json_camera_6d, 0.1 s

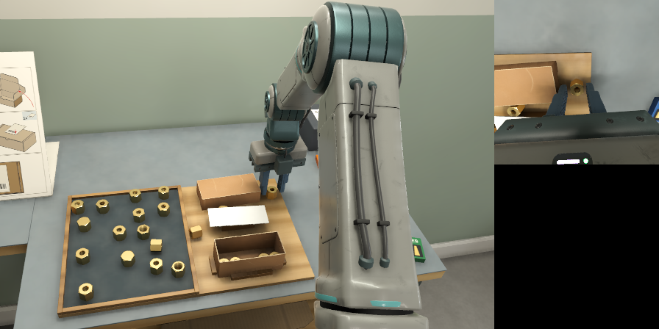R 56 50 986, -9 75 65, 95 -13 27, 31. Base. Camera 1509, 9 -76 -65
{"arm": {"position": [0.056, 0.050, 0.986], "rotation": [-0.291, -0.643, 0.708, 0.953, -0.129, 0.275], "gripper": 0.031}, "base": [0.000, 0.000, 0.000]}

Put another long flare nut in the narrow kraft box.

{"arm": {"position": [0.056, 0.050, 0.986], "rotation": [-0.291, -0.643, 0.708, 0.953, -0.128, 0.275], "gripper": 0.016}, "base": [0.000, 0.000, 0.000]}
